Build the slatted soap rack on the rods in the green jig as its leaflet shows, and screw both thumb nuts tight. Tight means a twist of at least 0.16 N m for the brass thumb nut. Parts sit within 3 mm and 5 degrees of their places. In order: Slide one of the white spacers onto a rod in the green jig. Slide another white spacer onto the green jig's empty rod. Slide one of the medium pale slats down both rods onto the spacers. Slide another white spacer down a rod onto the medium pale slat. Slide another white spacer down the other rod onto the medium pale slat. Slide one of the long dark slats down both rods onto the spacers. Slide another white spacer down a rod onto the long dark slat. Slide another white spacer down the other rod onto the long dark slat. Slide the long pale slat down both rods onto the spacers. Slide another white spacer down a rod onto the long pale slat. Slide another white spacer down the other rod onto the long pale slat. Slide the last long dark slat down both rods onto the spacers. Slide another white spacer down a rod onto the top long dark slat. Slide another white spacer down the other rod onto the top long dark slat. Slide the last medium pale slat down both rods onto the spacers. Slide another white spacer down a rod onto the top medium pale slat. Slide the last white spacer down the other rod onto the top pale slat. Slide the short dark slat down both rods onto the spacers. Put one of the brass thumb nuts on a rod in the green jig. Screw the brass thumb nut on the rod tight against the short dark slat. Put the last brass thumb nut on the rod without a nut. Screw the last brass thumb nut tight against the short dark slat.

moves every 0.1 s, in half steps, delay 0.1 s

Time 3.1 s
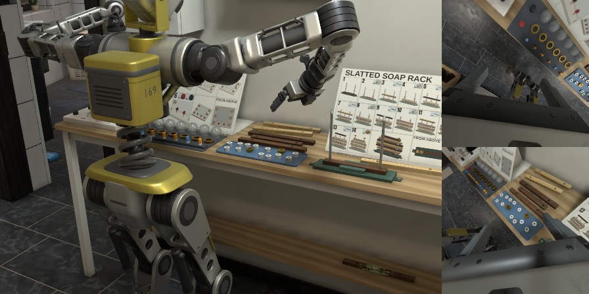C521 R551615636465567565588500547110e564539536 L408598701500600500600500494110e347563667

B512500511
R498496495 L499498497
L500498496
hold
hold
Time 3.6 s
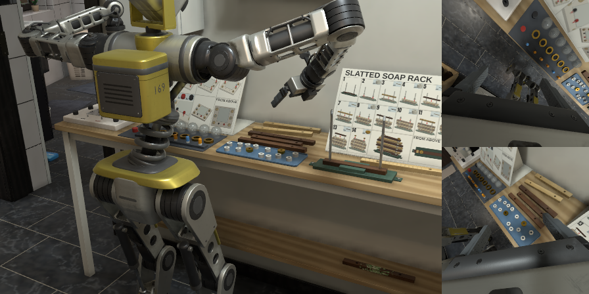C521 R552614643463567564587500550110e570539547 L407598703500600500600500497110e347563669

hold
hold
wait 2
R500514500500508500460
R500534500500516500460
R502562501500528500460
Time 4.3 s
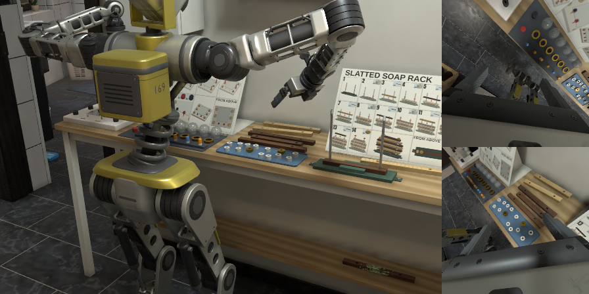C521 R552616643464567565588500548104e570539548 L407598703500600500600500498110e347563669

R504582502500540500460
R502586501500542500463
R502580501500540500500
R504580500500536500500
R503582497500530500500e518556548
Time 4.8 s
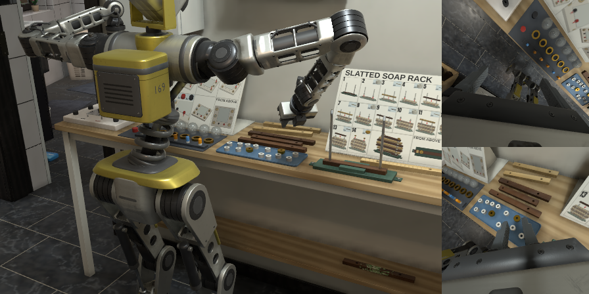C521 R552638644490567574599500513027e576552557 L407598703500600500600500498110e347563669

R504574495499522497500e511528582
R500550500499512497500e502486613
R499522502502504501500e492472600
R499506502e493484550
R500502500e498494514
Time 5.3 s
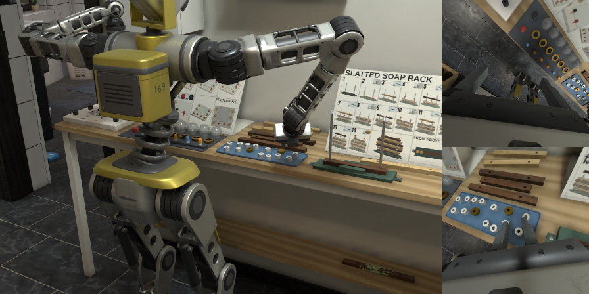C521 R553652644501567575600500499027e577552578 L407598704500600500600500498110e347563669

hold
hold
hold
R501504498e483480562
Re478474578
